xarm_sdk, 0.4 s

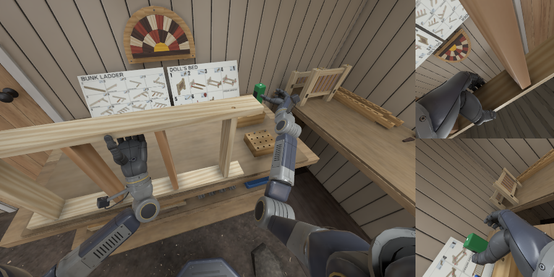R 745 -348 1042, 91 41 0, 41 -91 0, 80, tips 15 -1 124, 21 94 125, 4 95 125, -13 95 122, -28 95 107. L 404 207 1156, 0 2 100, -97 -23 1, 63, tips 16 -9 125, 21 -87 125, 4 -87 125, -12 -86 122, -27 -80 109. Base. Head -4 45. Camera 115 -5 1398, 70 -5 -71, -7 -100 0
right.set_servo_cartesian([745.4, -347.7, 1042.1, 122.4, -89.8, 81.8])
right.set_gripper_position(712)
right.move_thumb(15.1, -0.8, 124.2)
right.move_index(21.1, 94.4, 125.0)
right.move_middle(4.2, 94.8, 125.3)
right.move_ring(-12.7, 95.0, 121.7)
right.move_little(-27.8, 95.0, 107.0)
left.set_servo_cartesian([404.0, 206.7, 1155.5, 0.4, 1.3, 103.0])
left.set_gripper_position(557)
left.move_thumb(15.6, -8.7, 124.5)
left.move_index(21.1, -86.5, 125.1)
left.move_middle(4.3, -86.6, 125.2)
left.move_ring(-11.9, -86.4, 121.5)
left.move_little(-27.4, -80.4, 109.1)
base.move(0.0, 0.0, 0.0)
head.move(-4.0, 44.9)

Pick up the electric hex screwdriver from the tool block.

right.set_servo_cartesian([760.6, -340.8, 1022.5, 136.1, -89.8, 68.0])
right.set_gripper_position(715)
right.move_index(21.1, 94.3, 125.0)
right.move_middle(4.3, 95.0, 125.2)
right.move_ring(-12.7, 95.4, 121.3)
right.move_little(-28.0, 96.2, 106.5)
left.set_servo_cartesian([404.1, 206.4, 1157.1, 0.2, 1.4, 103.1])
left.set_gripper_position(423)
left.move_thumb(19.7, -70.7, 98.5)
left.move_index(19.9, -48.2, 116.6)
left.move_middle(4.2, -65.6, 121.2)
left.move_ring(-12.4, -77.8, 120.9)
left.move_little(-27.5, -80.7, 109.1)
base.move(-0.1, -0.1, 0.0)
